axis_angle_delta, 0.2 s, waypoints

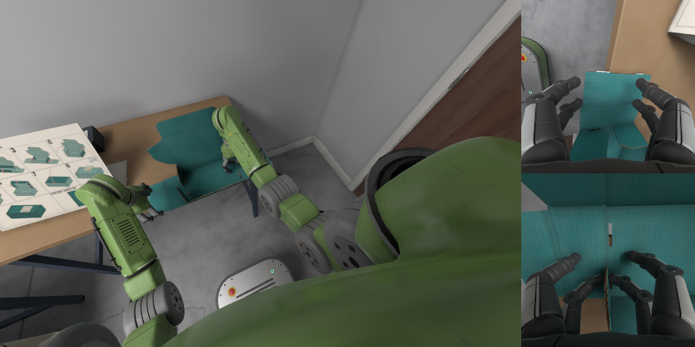R 560 -119 16, -5 0 -100, -2 100 0, 66, tips 17 -47 147, 18 35 146, -18 5 143, -18 -8 144. L 505 241 44, 30 -2 -95, 94 16 30, 79, tips 19 47 147, 18 -48 147, -18 -48 146, -18 48 147. Base. Camera 92 -26 690, 48 -22 -85, -41 -91 0

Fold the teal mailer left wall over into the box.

right position: -0.2 -0.1 -1.3; rotation: -0.10 0.99 0.01 0.5; gripper: 7.3; thumb: 0.0 -0.3 0.0; index: 0.0 0.4 0.1; middle: 0.0 -1.0 -0.4; ring: 0.0 1.3 -0.5
left position: -1.6 1.2 -0.7; rotation: 0.00 -0.65 0.76 9.2; gripper: 7.9; index: 0.0 0.0 0.0; middle: 0.0 0.0 0.0; ring: 0.0 0.0 0.0
base: 0.0 0.0 0.0
